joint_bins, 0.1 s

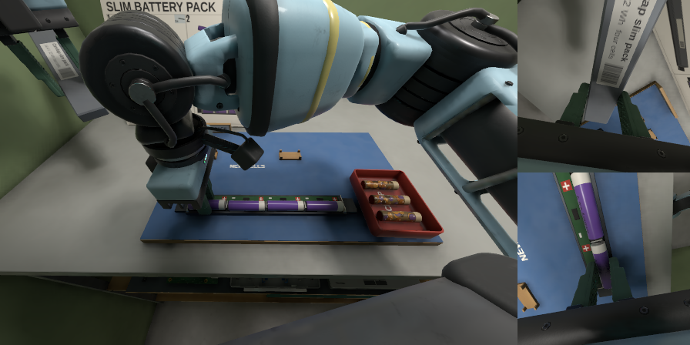R joints 140 8 -85 103 -76 94 19, 416 38 42, 1 0 -100, -97 23 -1, 17. L joints 149 28 -85 62 102 -112 -114, 616 230 179, 0 -1 -100, 48 -88 1, 39. Torso joints 246. Base. Head -13 49. Camera 238 -17 302, 64 -14 -75, -22 -98 0

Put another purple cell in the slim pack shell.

128 128 128 128 128 128 128 63 128 128 128 128 128 128 128 60 128 128 128 128 128 128
